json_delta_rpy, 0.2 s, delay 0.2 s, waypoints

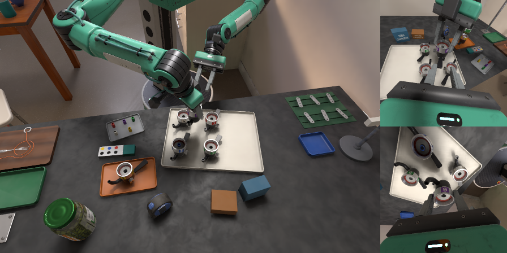R 599 -496 142, 5 33 -94, -99 14 0, 49. L 552 -400 150, 31 -81 -50, -93 -37 1, 34. Camera 902 -854 655, -41 46 -79, 74 67 0

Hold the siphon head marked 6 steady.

{"right": {"position": {"x": -0.1, "y": -0.1, "z": 0.0}, "rotation": {"roll": 0.0, "pitch": -0.1, "yaw": -0.4}, "grip": 0.36}, "left": {"position": {"x": 4.1, "y": -1.8, "z": -6.0}, "rotation": {"roll": -0.2, "pitch": -0.1, "yaw": -0.7}}}
